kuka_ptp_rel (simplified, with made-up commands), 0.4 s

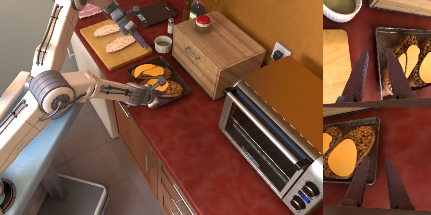R joints -53 50 83 72 10 127, 653 383 105, 28 65 -71, 67 -66 -34, 27. L joints 84 46 87 49 55 116, 481 678 102, 62 -1 -78, 62 -61 50, 30. Torso joints 777. Camera 845 -400 1034, -16 61 -78, 97 26 1

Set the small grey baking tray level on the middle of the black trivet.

R: PTP_REL {A1 0.45, A2 -1.77, A3 1.09, A4 -2.79, A5 0.59, A6 2.54}
R: GRIP(50.3)
L: PTP_REL {A1 0.77, A2 -0.61, A3 -1.08, A4 -1.03, A5 1.58, A6 0.99}
L: GRIP(50.4)
